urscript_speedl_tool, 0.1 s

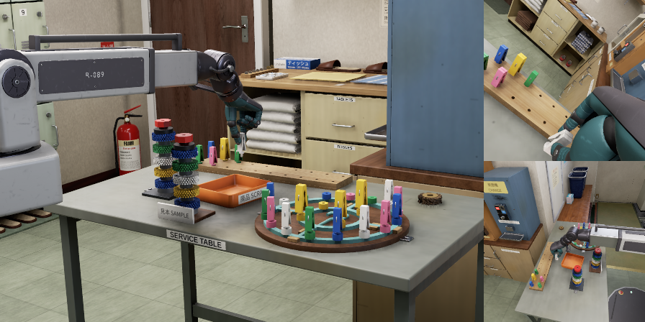R -16 419 1938, 0 100 1, 55 -1 83, 0, tips 15 37 121, 16 63 122, 7 32 71, -8 29 65, -17 31 57. Base. Camera 542, -1 24 97, 100 3 0

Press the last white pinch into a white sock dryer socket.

speedl(in_tool([-0.191, -0.142, 0.000, 0.00, 0.00, 0.00]), a=5)
rq_move(255)
set_thumb([0.000, 0.000, 0.000])
set_index([0.000, 0.000, 0.000])
set_middle([0.000, 0.000, 0.000])
set_ring([0.000, 0.000, 0.000])
set_little([0.000, 0.000, 0.000])
set_base([0.000, 0.000, 0.00])
